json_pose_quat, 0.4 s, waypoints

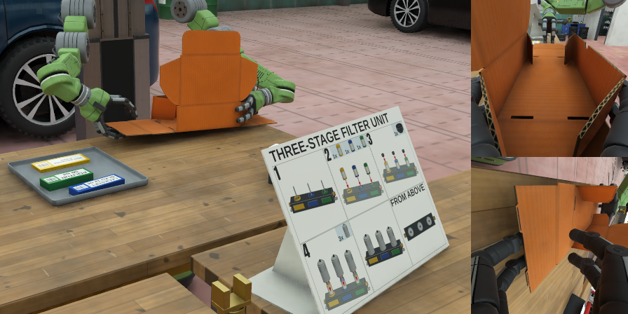R 500 -254 62, -1 80 -60, -1 60 80, 51, tips 19 -34 147, 18 33 146, -18 34 147, -18 -34 147. L 494 104 55, 0 -99 -11, -100 -1 0, 126, tips 18 83 140, 18 -78 142, -18 -80 141, -18 85 138. Base. Camera 2145 -1054 602, -76 56 -33, 58 81 3
{"right": {"position": [0.500, -0.254, 0.062], "rotation": [0.002, 0.004, -0.895, -0.445], "gripper": 0.051, "thumb": [0.019, -0.034, 0.147], "index": [0.018, 0.033, 0.146], "middle": [-0.018, 0.034, 0.147], "ring": [-0.018, -0.034, 0.147]}, "left": {"position": [0.494, 0.104, 0.055], "rotation": [0.471, 0.530, -0.525, 0.471], "gripper": 0.126, "thumb": [0.018, 0.083, 0.140], "index": [0.018, -0.078, 0.142], "middle": [-0.018, -0.080, 0.141], "ring": [-0.018, 0.085, 0.138]}, "base": [0.000, 0.000, 0.000]}

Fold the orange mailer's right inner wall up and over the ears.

{"right": {"position": [0.501, -0.219, 0.107], "rotation": [0.002, 0.003, -0.875, -0.485], "gripper": 0.052, "thumb": [0.019, -0.033, 0.147], "index": [0.018, 0.034, 0.146], "middle": [-0.018, 0.034, 0.146], "ring": [-0.018, -0.034, 0.146]}, "left": {"position": [0.493, 0.100, 0.042], "rotation": [0.453, 0.545, -0.541, 0.453], "thumb": [0.018, 0.080, 0.141], "index": [0.018, -0.073, 0.143], "middle": [-0.018, -0.066, 0.146], "ring": [-0.018, 0.073, 0.143]}}
